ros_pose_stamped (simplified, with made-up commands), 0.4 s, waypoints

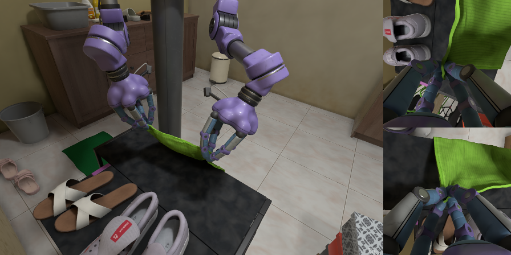R 470 -160 164, -1 29 -96, 100 -2 -2, 0, tips 0 -11 180, 11 -3 182, -2 9 183, -13 1 180. L 654 17 162, 10 -50 -86, -99 3 -13, 0, tips 0 6 180, 14 -6 179, 2 -14 182, -11 -2 182. Camera 1047 -163 572, -77 23 -60, 25 97 5
right_pose: {position: {x: 0.4698, y: -0.1602, z: 0.1641}, orientation: {x: -0.708, y: -0.690, z: -0.100, w: 0.110}}
right_gripper: {position: 0.0004}
right_thumb: {thumb_x: 0.0000, thumb_y: -0.0113, thumb_z: 0.1800}
right_index: {index_x: 0.0109, index_y: -0.0033, index_z: 0.1816}
right_middle: {middle_x: -0.0018, middle_y: 0.0088, middle_z: 0.1830}
right_ring: {ring_x: -0.0127, ring_y: 0.0011, ring_z: 0.1798}
left_pose: {position: {x: 0.6536, y: 0.0165, z: 0.1618}, orientation: {x: 0.660, y: -0.704, z: 0.223, w: 0.139}}
left_gripper: {position: 0.0001}
left_thumb: {thumb_x: 0.0000, thumb_y: 0.0060, thumb_z: 0.1803}
left_index: {index_x: 0.0136, index_y: -0.0063, index_z: 0.1790}
left_middle: {middle_x: 0.0018, middle_y: -0.0136, middle_z: 0.1815}
left_ring: {ring_x: -0.0107, ring_y: -0.0021, ring_z: 0.1815}

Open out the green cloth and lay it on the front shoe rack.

right_pose: {position: {x: 0.5116, y: -0.2161, z: 0.1569}, orientation: {x: -0.718, y: -0.693, z: -0.048, w: 0.031}}
right_gripper: {position: 0.0000}
right_thumb: {thumb_x: 0.0000, thumb_y: 0.0169, thumb_z: 0.1604}
right_index: {index_x: -0.0304, index_y: 0.0002, index_z: 0.1479}
right_middle: {middle_x: 0.0005, middle_y: -0.0361, middle_z: 0.1502}
right_ring: {ring_x: 0.0254, ring_y: -0.0005, ring_z: 0.1506}
left_pose: {position: {x: 0.6959, y: -0.0397, z: 0.1558}, orientation: {x: 0.660, y: -0.703, z: 0.224, w: 0.139}}
left_gripper: {position: 0.0000}
left_thumb: {thumb_x: 0.0000, thumb_y: -0.0227, thumb_z: 0.1608}
left_index: {index_x: -0.0222, index_y: -0.0002, index_z: 0.1522}
left_middle: {middle_x: 0.0001, middle_y: 0.0276, middle_z: 0.1501}
left_ring: {ring_x: 0.0310, ring_y: 0.0004, ring_z: 0.1484}
